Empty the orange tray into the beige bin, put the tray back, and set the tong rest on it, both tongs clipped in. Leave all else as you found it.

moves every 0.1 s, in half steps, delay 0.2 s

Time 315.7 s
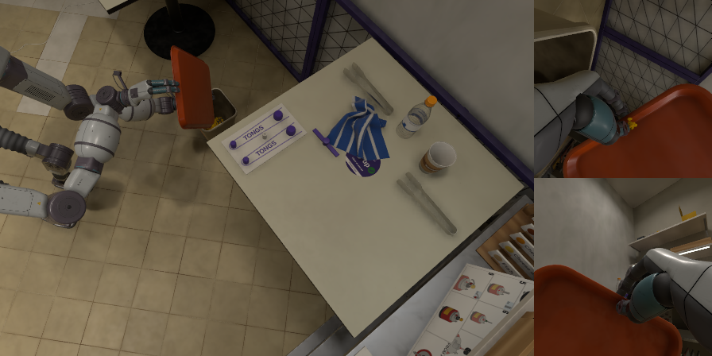C570 R424786443591531528540417462000t521553652i532574653m509572653e339794325 L444873491568431474428444460000t522445651i532426654m508427652e314824446

L500508496496500500500
hold
hold
hold
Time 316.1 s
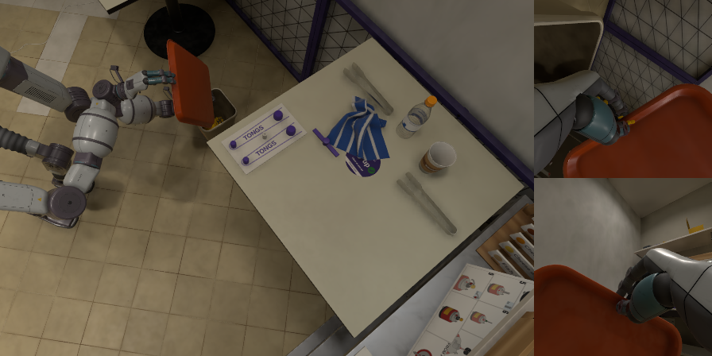C570 R421782448591530527538413468000t521553652i532574653m509572653e338795329 L444872489566428479426444463000t522445651i532426654m508428652e315824443

hold
hold
hold
hold
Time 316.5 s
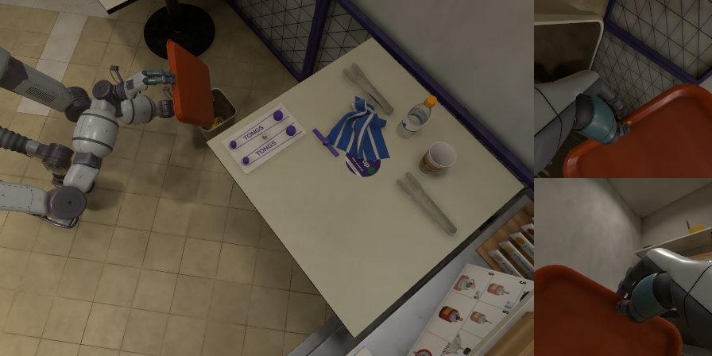C570 R421782448591530527538413468000t521553652i532574653m509572653e338795329 L444872489566428479426444463000t522445651i532427654m508428652e315824443

hold
hold
hold
Rt503523490
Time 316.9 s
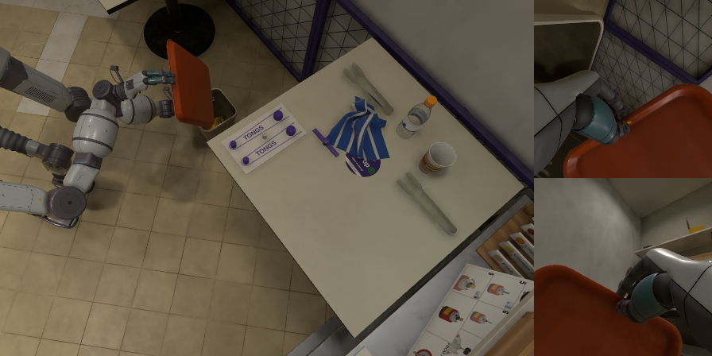C570 R421782448591530527538413468000t521553652i532574653m509572653e338795329 L444872489566428479426444463000t522445651i532427654m508428652e315824443

hold
hold
R499482507496496495500 L499508498494494501500
R501476520490488494500 L498508496488486497500e517500461
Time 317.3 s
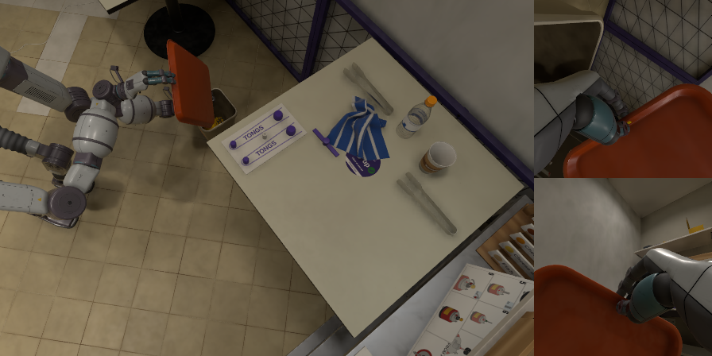C570 R421782448591530527538413468000t521553652i532574653m509572653e338795329 L444872489566428479426444463000t522445651i532427654m508428652e315824443

R504470531485480492500t504524489i500493498e522478485 L501508493482480495500e527498445
R504468536481476489500e514486487 L503508492479476492500e534494442
R502468541481476489500e515484486 L505506491479474492500e538492440
R500468542481476489500 L506506490479474492500e541488438
